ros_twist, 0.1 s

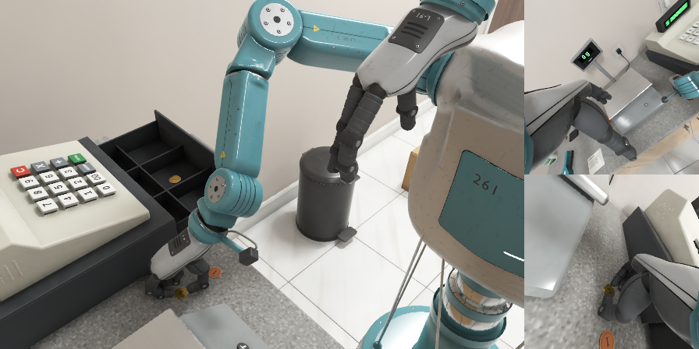R 609 -308 -4, 1 0 -100, 90 -44 1, 10, tips 18 28 106, 18 63 108, 7 43 74. L 466 -78 373, 0 0 -100, -100 0 0, 96, tips 15 12 123, 21 -106 124, 4 -106 125. Camera 814 126 652, -51 -56 -65, -74 67 0

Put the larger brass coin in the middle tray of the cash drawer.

right_twist: {linear: {x: 0.000, y: 0.000, z: 0.000}, angular: {x: 0.00, y: 0.00, z: 0.00}}
right_gripper: {position: 0.006}
right_thumb: {thumb_x: 0.000, thumb_y: 0.020, thumb_z: -0.002}
right_index: {index_x: 0.001, index_y: -0.021, index_z: -0.003}
right_middle: {middle_x: 0.000, middle_y: 0.000, middle_z: -0.010}
left_twist: {linear: {x: 0.000, y: 0.000, z: 0.000}, angular: {x: 0.00, y: 0.00, z: 0.00}}
left_gripper: {position: 0.096}
left_thumb: {thumb_x: 0.000, thumb_y: 0.000, thumb_z: 0.000}
left_index: {index_x: 0.000, index_y: 0.000, index_z: 0.000}
left_middle: {middle_x: 0.000, middle_y: 0.000, middle_z: 0.000}
